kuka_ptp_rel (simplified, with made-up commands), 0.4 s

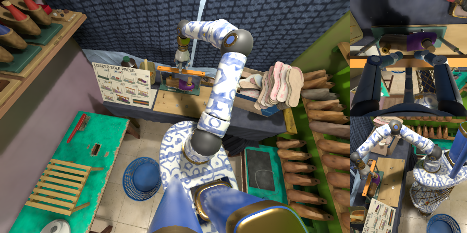R joints 39 54 54 80 137 -69 -14, 596 -68 962, -3 2 -100, -83 -55 1, 32, tips 0 -23 146, 20 10 147, -23 14 148. Torso joints 569. Base. Head -15 66. Camera -1 136 1570, 39 -10 -91, -26 -97 0

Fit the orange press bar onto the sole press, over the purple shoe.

PTP_REL {A1 -0.49, A2 1.08, A3 -0.48, A4 -0.52, A5 -0.24, A6 0.05, A7 -0.03}
GRIP(17.6)
